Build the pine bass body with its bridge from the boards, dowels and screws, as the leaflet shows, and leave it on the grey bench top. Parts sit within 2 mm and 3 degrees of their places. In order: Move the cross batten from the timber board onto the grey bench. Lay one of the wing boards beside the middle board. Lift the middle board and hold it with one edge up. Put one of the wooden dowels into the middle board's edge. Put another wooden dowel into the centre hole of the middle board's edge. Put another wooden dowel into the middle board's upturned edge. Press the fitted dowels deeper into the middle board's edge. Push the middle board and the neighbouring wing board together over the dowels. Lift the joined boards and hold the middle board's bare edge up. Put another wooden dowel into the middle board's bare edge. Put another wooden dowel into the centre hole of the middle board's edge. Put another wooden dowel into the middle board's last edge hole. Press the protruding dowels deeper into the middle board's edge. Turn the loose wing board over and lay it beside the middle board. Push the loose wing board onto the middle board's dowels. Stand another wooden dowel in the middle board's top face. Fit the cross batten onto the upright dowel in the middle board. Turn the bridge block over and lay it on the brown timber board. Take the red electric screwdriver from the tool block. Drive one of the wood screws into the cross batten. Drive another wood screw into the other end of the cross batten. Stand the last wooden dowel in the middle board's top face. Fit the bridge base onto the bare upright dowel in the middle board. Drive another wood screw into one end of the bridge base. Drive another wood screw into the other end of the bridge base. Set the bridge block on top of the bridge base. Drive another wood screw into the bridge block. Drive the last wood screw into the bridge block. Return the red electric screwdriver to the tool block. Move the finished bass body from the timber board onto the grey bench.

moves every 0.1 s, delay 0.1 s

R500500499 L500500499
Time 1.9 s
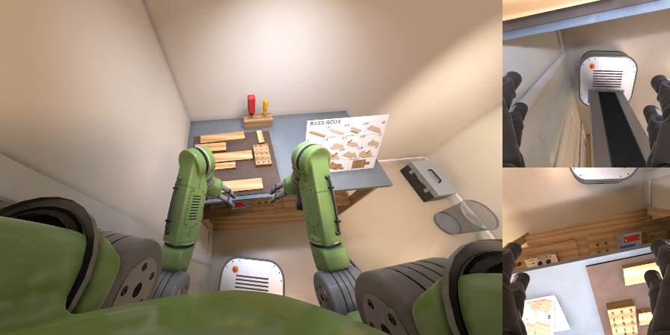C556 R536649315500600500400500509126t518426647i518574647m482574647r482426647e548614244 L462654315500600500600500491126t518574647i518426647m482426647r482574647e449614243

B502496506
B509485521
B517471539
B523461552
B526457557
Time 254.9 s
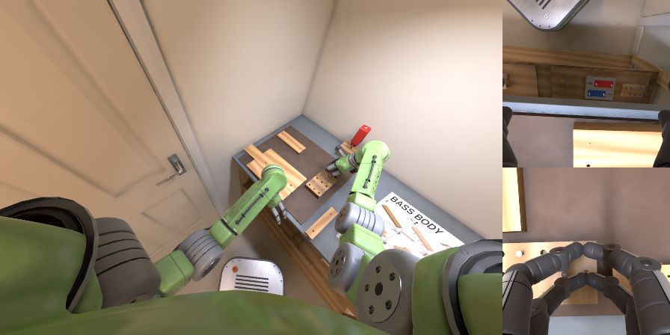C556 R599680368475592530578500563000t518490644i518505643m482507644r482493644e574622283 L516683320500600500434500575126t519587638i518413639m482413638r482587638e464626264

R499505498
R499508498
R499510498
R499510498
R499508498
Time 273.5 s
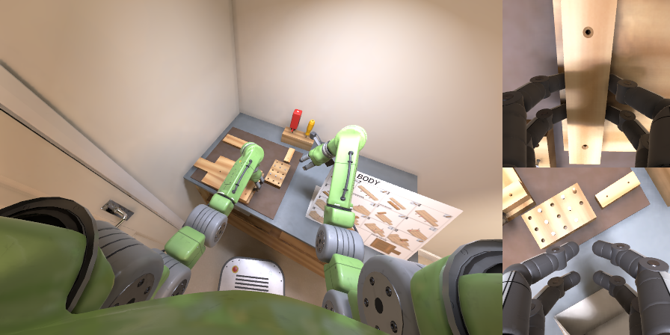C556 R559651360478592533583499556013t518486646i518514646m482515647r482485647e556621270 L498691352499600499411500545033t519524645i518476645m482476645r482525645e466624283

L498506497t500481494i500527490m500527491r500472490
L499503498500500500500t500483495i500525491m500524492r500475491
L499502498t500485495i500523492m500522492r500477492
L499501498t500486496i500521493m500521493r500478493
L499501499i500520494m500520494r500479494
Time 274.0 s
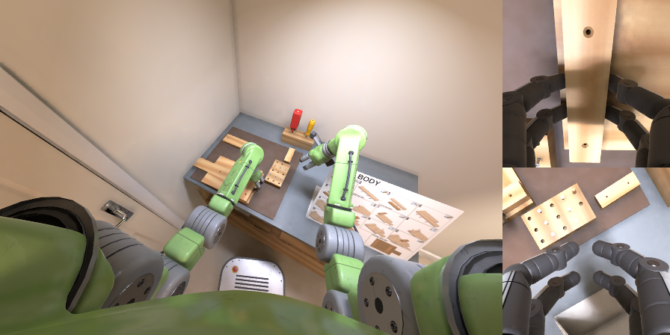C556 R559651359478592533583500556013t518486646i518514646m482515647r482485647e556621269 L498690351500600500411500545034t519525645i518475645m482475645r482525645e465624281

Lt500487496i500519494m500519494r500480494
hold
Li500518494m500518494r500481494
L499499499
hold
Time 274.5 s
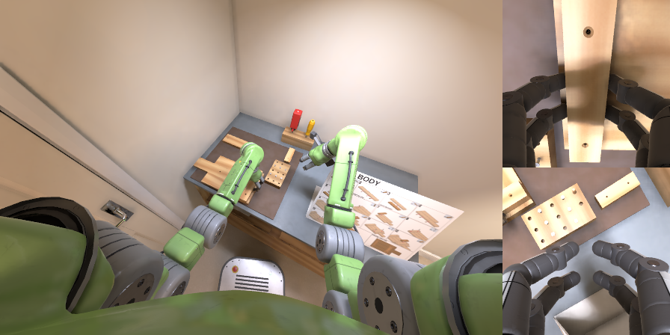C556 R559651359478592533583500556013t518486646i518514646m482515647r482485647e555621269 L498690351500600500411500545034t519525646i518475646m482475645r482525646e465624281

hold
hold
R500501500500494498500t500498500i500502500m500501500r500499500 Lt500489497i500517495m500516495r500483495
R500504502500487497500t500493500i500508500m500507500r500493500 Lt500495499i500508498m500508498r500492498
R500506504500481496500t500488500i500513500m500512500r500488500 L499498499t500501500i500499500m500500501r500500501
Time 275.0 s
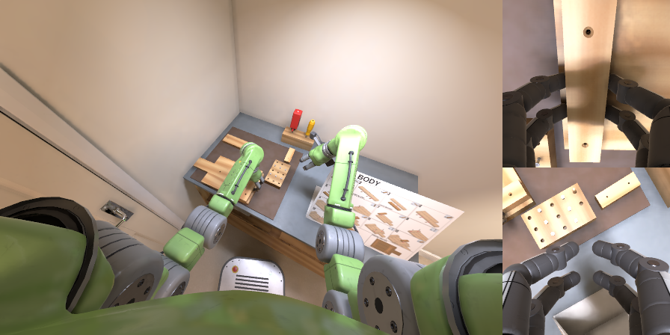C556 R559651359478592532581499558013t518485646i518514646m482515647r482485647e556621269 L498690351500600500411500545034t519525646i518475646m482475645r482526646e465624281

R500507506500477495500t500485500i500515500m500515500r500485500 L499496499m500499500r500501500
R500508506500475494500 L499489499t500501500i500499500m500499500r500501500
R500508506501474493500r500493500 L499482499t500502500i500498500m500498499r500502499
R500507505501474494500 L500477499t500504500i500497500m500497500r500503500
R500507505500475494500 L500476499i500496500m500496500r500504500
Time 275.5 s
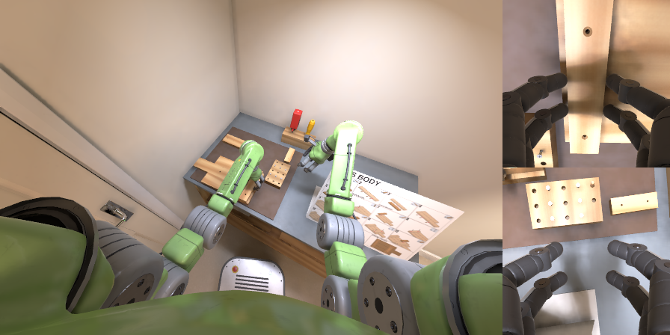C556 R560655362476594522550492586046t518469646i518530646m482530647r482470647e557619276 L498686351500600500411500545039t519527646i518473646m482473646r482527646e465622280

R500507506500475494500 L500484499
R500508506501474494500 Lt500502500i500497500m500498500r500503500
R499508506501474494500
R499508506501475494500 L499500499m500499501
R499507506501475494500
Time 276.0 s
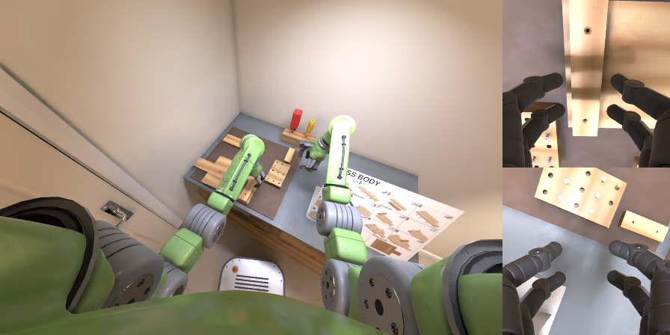C556 R560660366478597512503489599047t518468646i518531646m482531647r482468647e558618285 L498679351500600500411500545048t519532646i518468646m482469646r482532646e465620281

R500507505501475493500 Lt500500501
R500507505500474493500
R499508506500474494500
R499507506501475494500e497503513 Le501499502
R500508505501475494500
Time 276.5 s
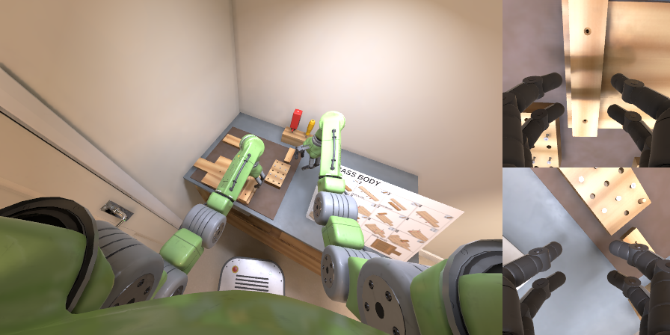C556 R560665369486599503455491589047t518468646i518531646m482531647r482468647e557616292 L498679351500600499411500545049t519532647i518468646m482468647r482532646e465620281

R500508505501474494500
R499507505501475494500
R499506504501477494500
R499505504501480495500
R500504503500485496500
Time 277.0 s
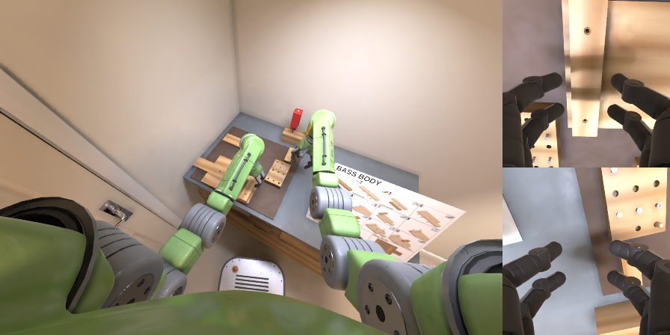C556 R561668372496600500420497559047t518468646i518531646m482531647r482468647e555617296 L498678350500600499411500545049t519532647i518468646m482468647r482532646e465619281

R499503502500489497500
R499501500500494498500
hold
hold
hold
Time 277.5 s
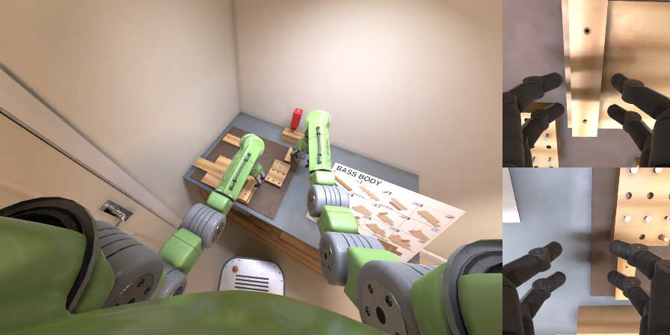C556 R561670374500600499410501544047t518468646i518531646m482531647r482468647e554617297 L498678350500600499411500545049t519532647i518468646m482468647r482532646e465619281

hold
B500500501
B501500509
B502499523
B503498539
B503498553
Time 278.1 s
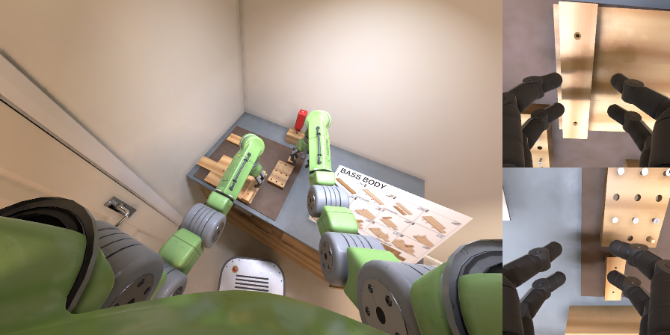C556 R561670374500600499410501544047t518468646i518531646m482531647r482468647e554617297 L498678351500600499411500545049t519532647i518468646m482468647r482532646e466619281

B504498563
B505497568
B505497569
B505497565
B504498557
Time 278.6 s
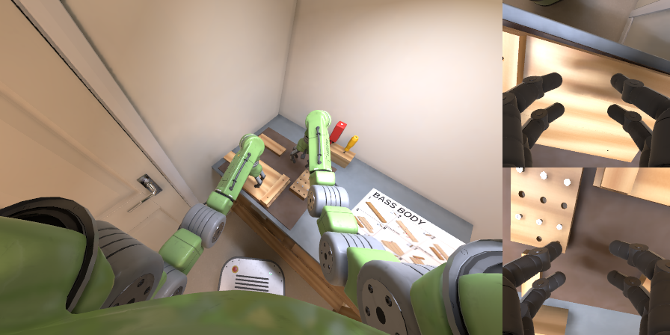C556 R561670374501600499410501544047t518468646i518531646m482531647r482468647e555617296 L498678350500600499411500545049t519532647i518468646m482468647r482532646e467619281

B503498546
B502499530
R500499498 B501499514
hold
hold
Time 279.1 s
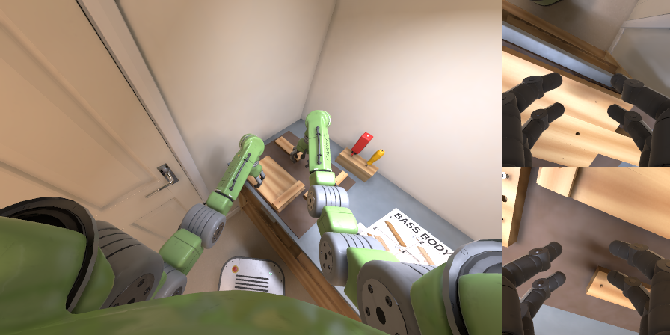C556 R561670373501600499410501544047t518468646i518531646m482531647r482468647e554617297 L498678350500600499411500545049t519532647i518468646m482468647r482532646e466619280

hold
hold
hold
R510501495500503500500 Li500501501r500499501
R523504491500506500500
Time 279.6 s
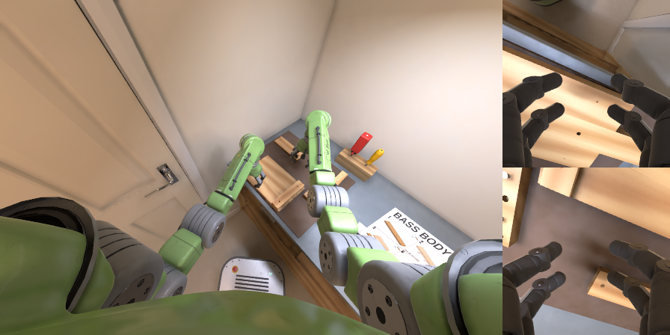C556 R561670374500600499411501545047t518468646i518531646m482531647r482468647e554617297 L498678350500600499411500545049t519532647i518468646m482468647r482532646e465619281

R536507486500510500500
R545509483501512500500
R548509482501513500500
R548509482500513500500
R548509482500513500500
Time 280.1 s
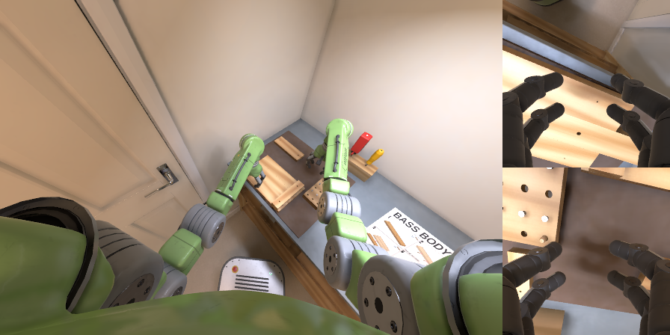C556 R583674366500600500421500562047t518468646i518531646m482531647r482468647e561620293 L498678350500600499411500545048t519532647i518469647m482468647r482531647e465619281

R547510483500512499500
R542510484500510499500
R536509486500507499500
R527509489
R519507492
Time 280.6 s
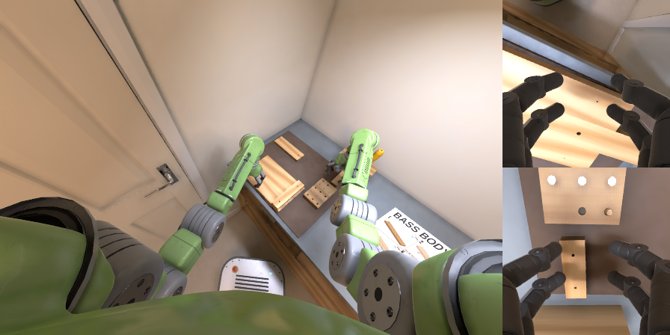C556 R606680359500600499434500575047t518468646i518531646m482531647r482468647e571621289 L498678350500600499411500545048t519532647i518469647m482468647r482531647e465619281

R509503495
R502500498
hold
hold
hold
hold
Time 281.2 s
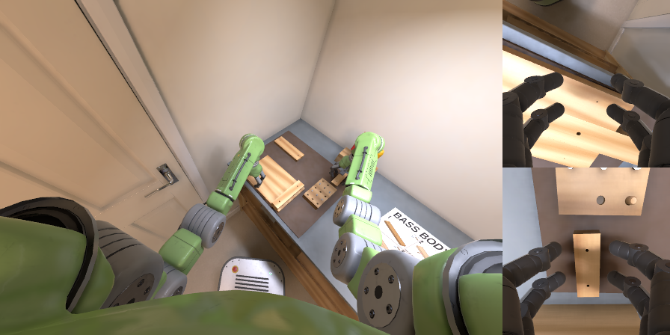C556 R610682357500600500434501575047t518468646i518531646m482531647r482468647e574621289 L498678350500600499411500545048t519532647i518469647m482468647r482531647e465619281

hold
R498498500
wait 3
R499503499501500500500
R500508499
R500514499
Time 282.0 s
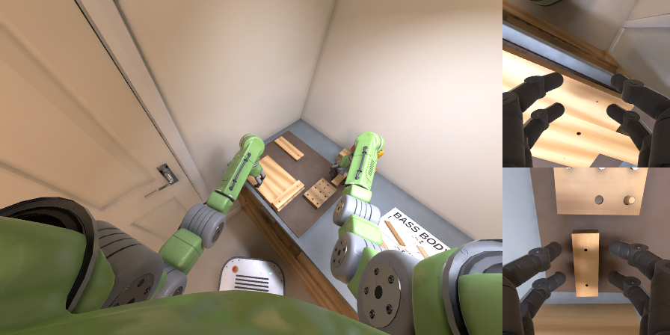C556 R609682358500600500434500575047t518468646i518531646m482531647r482468647e574621289 L498678350500600499411500545048t519532647i518469647m482468647r482531647e465619281

R499516499
R498516498
R499513499
R499510499
R499507499
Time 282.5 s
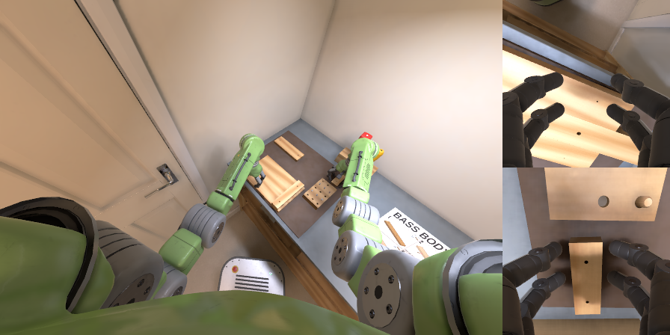C556 R609691357500600500434500575047t518468646i518531646m482531647r482468647e574622289 L498678350500600499411500545048t519532647i518469647m482468647r482531647e465619281

R499504499
hold
hold
Rt500502500i500498500m500497500r500503500
Rt500508500i500492500m500491500r500508500
Rt500511500i500489500m500488500r500512500
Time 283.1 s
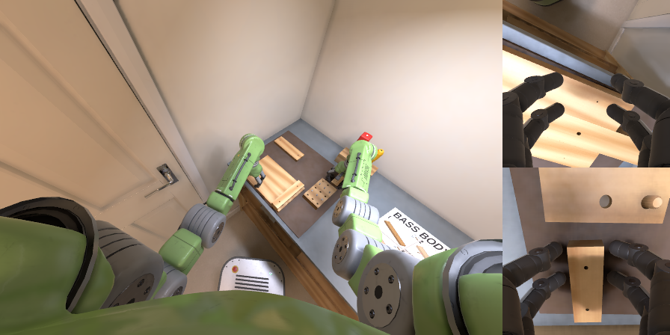C556 R610693358500600500434500575045t518469646i518530646m482530647r482470647e574623289 L498678350500600499411500545048t519532647i518469647m482468647r482531647e465619281

Rt500511500i500489500m500493500r500511500
Rt500507498i500489497m500488496r500512497
Rt500518492i500473488m500471486r500528487
Rt500529485i500458476m500456474r500542475
Rt500531484i500457475m500456473r500544473
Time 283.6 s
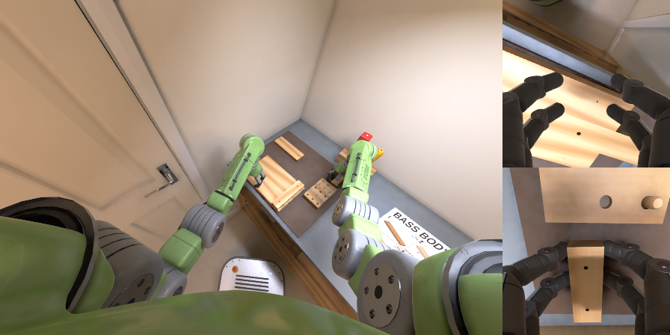C556 R610693358500600500434500575029t518477646i518522646m482522646r482477646e574623289 L498678351500600499411500545048t519532647i518469647m482468647r482531647e465619281

Rm500456474r500543474
Rr500543475
hold
hold
R499486499 L499499499
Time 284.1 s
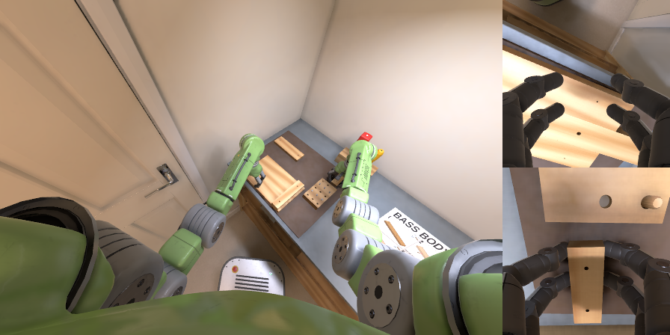C556 R610693358500600500434500575028t518478645i518522646m482522646r482478646e574623289 L498678350500600499411500545048t519532647i518469647m482468647r482531647e465619281

R499472499 L499498499
R499462499 L499497499
R499459499 L499497499
R499465499e502492503 L499497499
R499474499e502494504 L499497499
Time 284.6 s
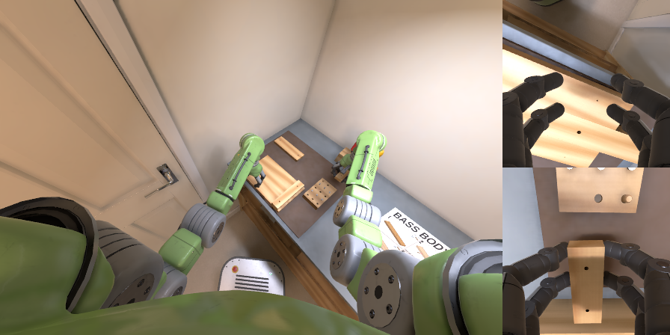C556 R610677358501600501434500575028t518478645i518522646m482522646r482478646e573621288 L498677351500600499411500545048t519532647i518469647m482468647r482531647e465619281

R499486499e502496503
Re502497502
hold
R499498498
hold
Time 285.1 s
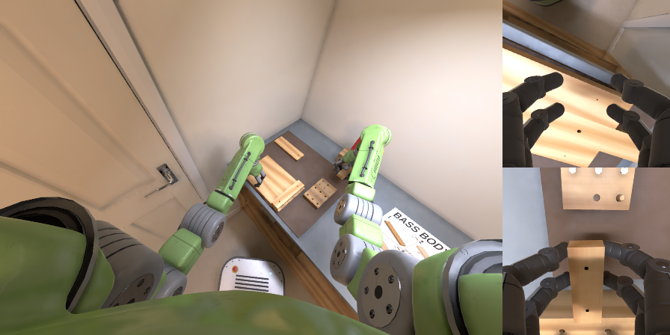C556 R610673358500600500434500575028t518478645i518522646m482522646r482478646e574619289 L498677351500600499411500545048t519532647i518469647m482468647r482531647e465618281

hold
R499499499
hold
B497497503
B488490512
B476480525
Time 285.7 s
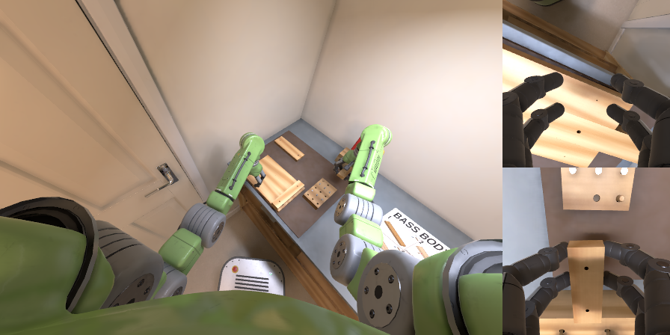C556 R610672357500600500434500575028t518478645i518522646m482522646r482478646e574619288 L498677350500600499411500545048t519532647i518469647m482468647r482531647e465618281

B466471536
B461466542
B459464542
B462467539
B470474532
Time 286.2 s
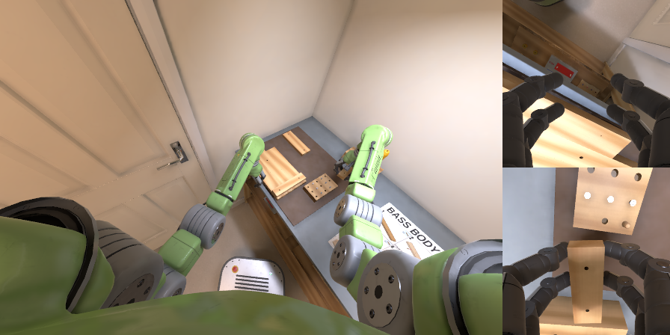C556 R610672358500600501434500575028t518478645i518522646m482522646r482478646e573619291 L498676351500600500411500545048t519532647i518469647m482468647r482531647e464619285

B482484521
hold
R495500505
hold
hold
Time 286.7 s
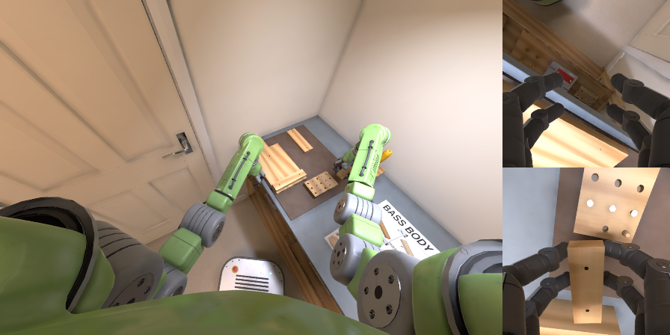C556 R609672358500600500434500575028t518478645i518522646m482522646r482478646e573619289 L497677351500600499410500545048t519532647i518469647m482468647r482531647e465618281

hold
hold
hold
hold
hold
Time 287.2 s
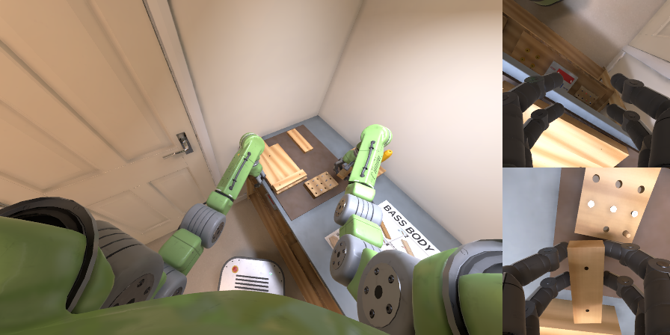C556 R609672358500600501434500575028t518478645i518522646m482522646r482478646e573619290 L498677351500600500411500545048t519532647i518469647m482468647r482531647e464618282

hold
R487496497500497500500 L499498500499499496500
R475492493500493500500 L500496498498498491500
R461490489500489500500 L499494498497498487500
R453487488500487500500 L498494499495497484500
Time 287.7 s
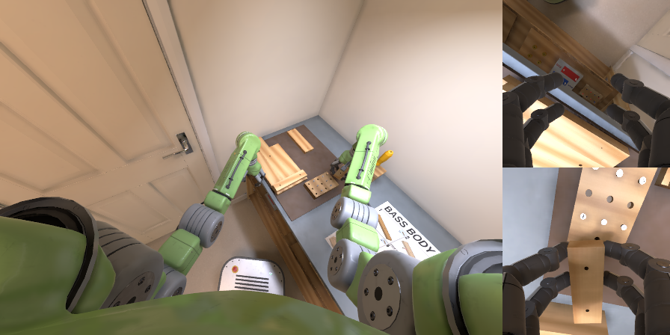C556 R603671356500600500429500570028t518478645i518522646m482522646r482478646e571620287 L498676350508600497410509543048t519532647i518469647m482468647r482531647e464618280

R448488488501486502500 L498493501495497483500
R449489490502485505500 L499494502495497482500
R454491490505486511500 L499495501495496482500
R460493490508488517500 L500494500495496482500
R465494489510489520500 L501494500495497483500
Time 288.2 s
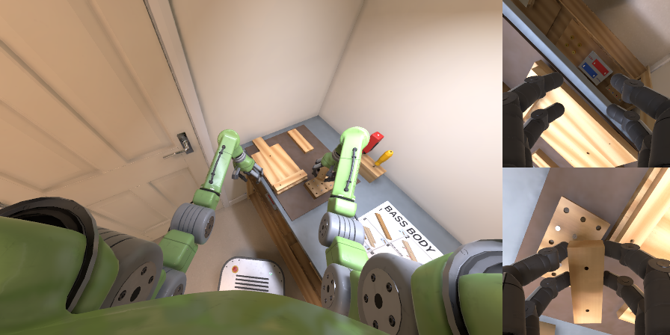C556 R578665351490599506414488550028t518478645i518522646m482522646r482478646e561624277 L499673351539591490415540535048t519532647i518469647m482468647r482531647e459618282

R468494490510490521500 L500494500495497483500
R469496491509491521500 L500494500495496483500
R470496492508491521500 L500495500495496482500
R470497493507490522500 L500495501495497482500
R470498493507490522500e502507494 L499495501495497482500
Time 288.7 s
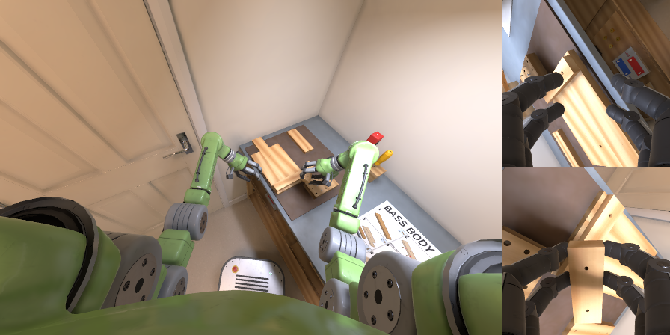C556 R560663347453587517418450529028t518478645i518522646m482522646r482478646e560627268 L500670352567573486431568525048t519532647i518469647m482468647r482531647e453618284

R470499493506491522500 L500495501495496483500
R470499493506491522500 L501495500495496483500
R470498493505492523500 L501494499496497482500
R469499492504493523500 L500496499495497482500
R468500492504493523500 L500495500495496482500
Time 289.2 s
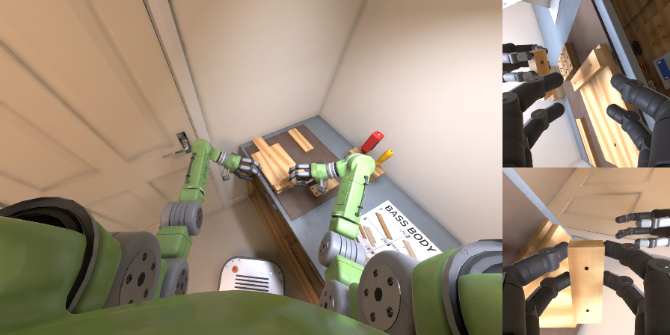C556 R543660343421559514442419511028t518478645i518522646m482522646r482478646e560629264 L502665352587546485456589515048t519532647i518469647m482468647r482531647e449620286

R468501493504494523500 L501495500495496483500
R468502493503496524500 L501495500495496483500
R468502492503498523500 L501495500495497483500
R469502492503499521500 L501496499496497484500
R473502493502499519500 L501496499497497486500
